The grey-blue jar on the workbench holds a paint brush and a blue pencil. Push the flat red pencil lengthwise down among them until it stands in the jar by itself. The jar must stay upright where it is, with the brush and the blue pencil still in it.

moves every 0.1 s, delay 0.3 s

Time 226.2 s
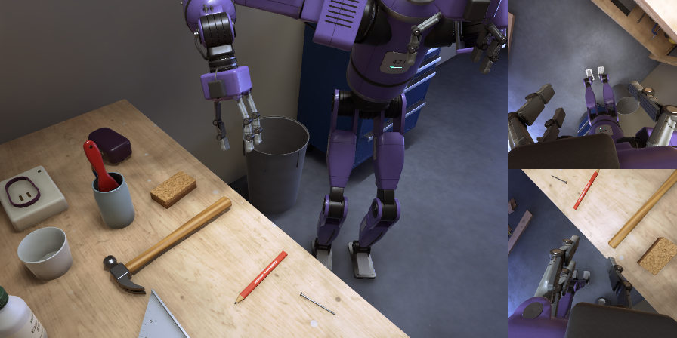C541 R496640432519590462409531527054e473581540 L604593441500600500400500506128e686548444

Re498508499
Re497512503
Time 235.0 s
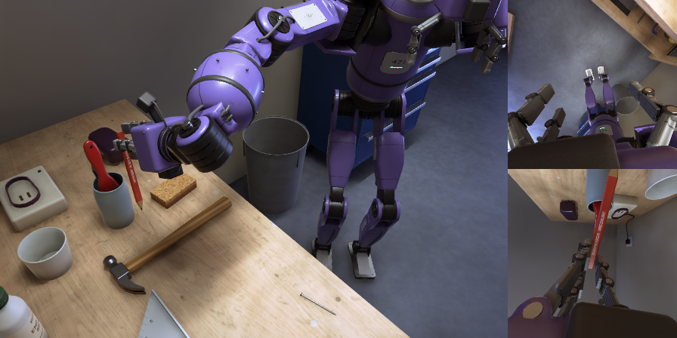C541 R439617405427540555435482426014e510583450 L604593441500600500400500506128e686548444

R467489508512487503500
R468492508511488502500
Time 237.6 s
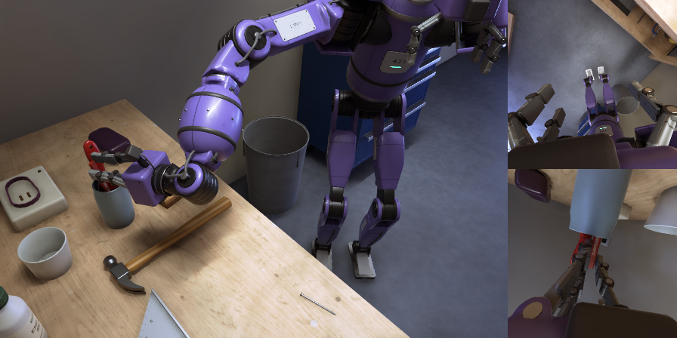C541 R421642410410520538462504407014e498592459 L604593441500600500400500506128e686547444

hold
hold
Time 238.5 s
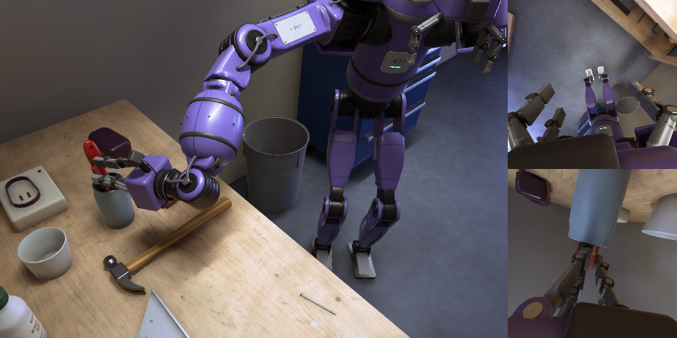C541 R421645409410521537463504407014e499594458 L604593441500600500400500506128e686547444

R507499497e504496495
R518495492500500500518
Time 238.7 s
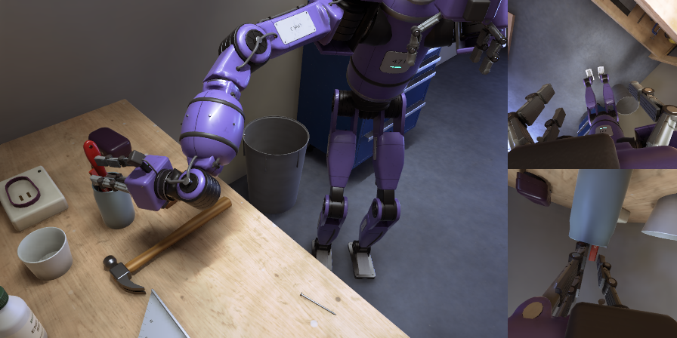C541 R422645409410520537463504407022e499594458 L604593441500600500400500506128e686547444

R529488487
R537481484500500500538
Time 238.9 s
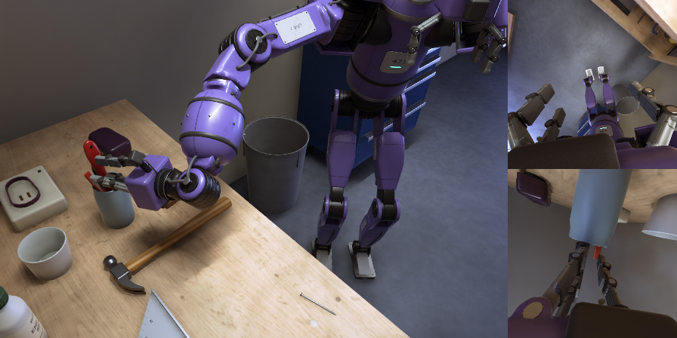C541 R422644409410520537463504407022e499593458 L604593441500600500400500506128e686547444

R539475484
R534475486
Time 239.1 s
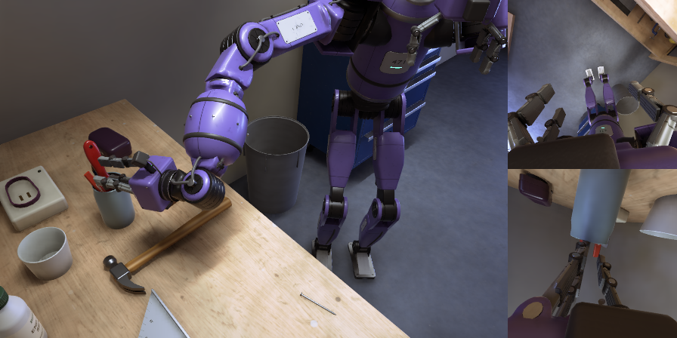C541 R425644408409520537463504407022e500592457 L604593441500600500400500506128e686548444

R523480490
R512488494
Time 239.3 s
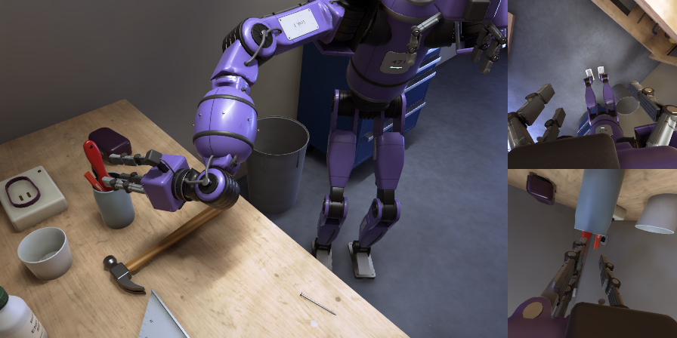C541 R433640404409520537463504407039e502589456 L604593441500600500400500506128e686547444

R504496498
hold
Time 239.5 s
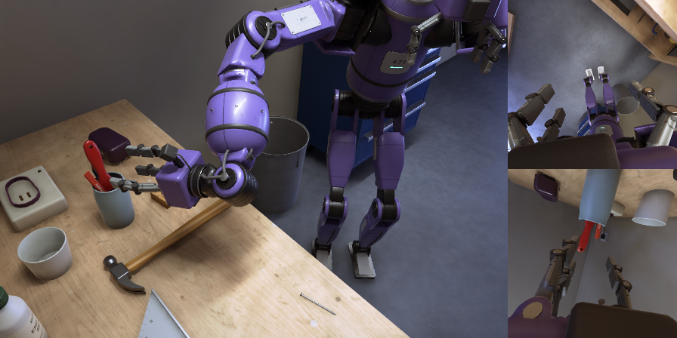C541 R441634401409521537463503407060e504585455 L604593441500600500400500506128e686547444

hold
hold
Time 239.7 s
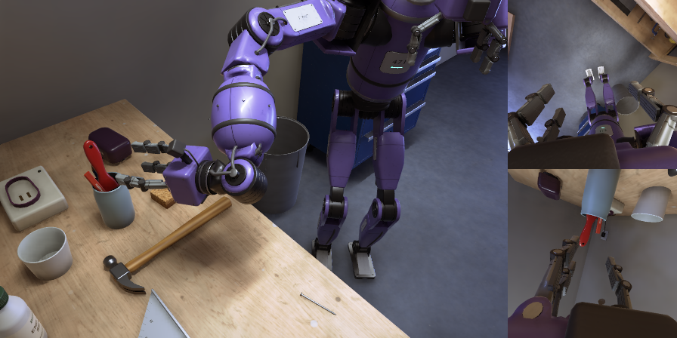C541 R444631400409521537463504407060e505584454 L604593441500600500400500506128e686548444

hold
R500500500
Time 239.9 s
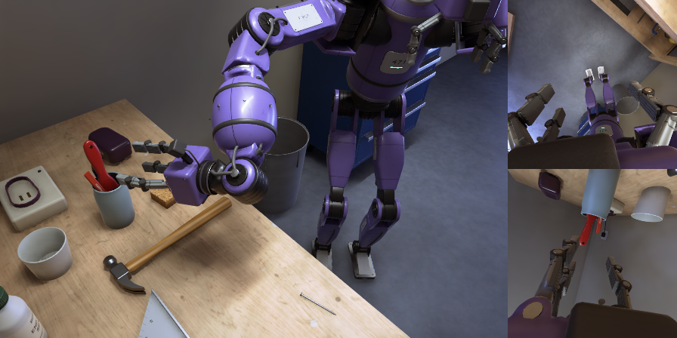C541 R445631400409520537463504407060e505584454 L604593441500600500400500506128e686548444

hold
hold
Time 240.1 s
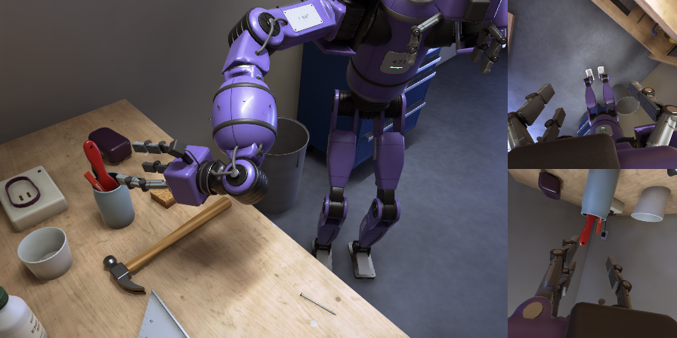C541 R445631400409520537463504407060e505584454 L604593441500600500400500506128e686548444

hold
hold
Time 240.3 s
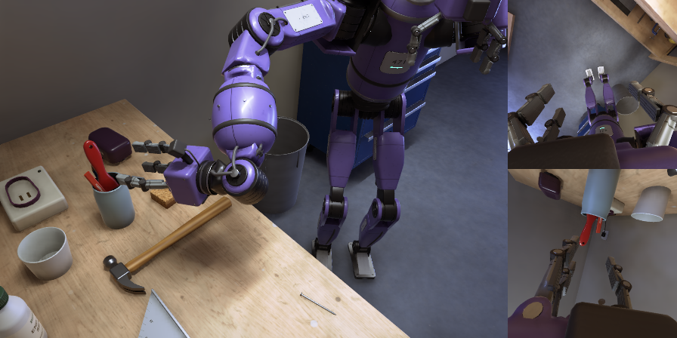C541 R445631400409520537463504407060e505584454 L604593441500600500400500506128e686548444

hold
hold
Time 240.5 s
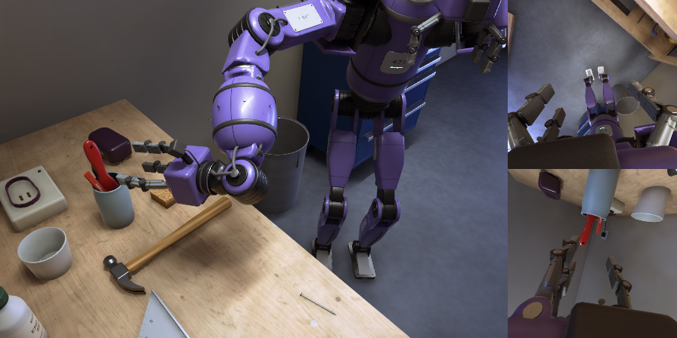C541 R445631400410520537463504407060e505584454 L604593441500600500400500506128e686548444

done
